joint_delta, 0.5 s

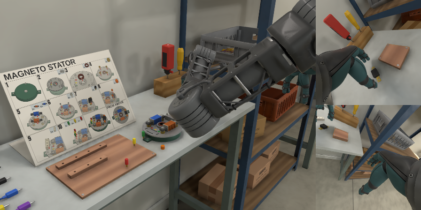R joints 82 30 -107 131 35 -89 107, 384 -30 109, 0 0 -100, 100 0 0, 86, tips 15 -4 125, 24 97 125, 6 98 125, -10 40 66. L joints 19 45 -27 105 30 -68 32, 565 298 56, 0 0 -100, -100 -1 0, 78, tips 15 0 124, 24 -92 125, 6 -93 125, -10 -40 66. Torso joints 407. Base. Camera -473 733 529, 88 -25 -41, -27 -96 1

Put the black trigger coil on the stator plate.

R500500500500500500500499t500500500i501500500m500500500r500500500 L524546486459696584243460t500479500i500517500m500522500r500500499 B500500500
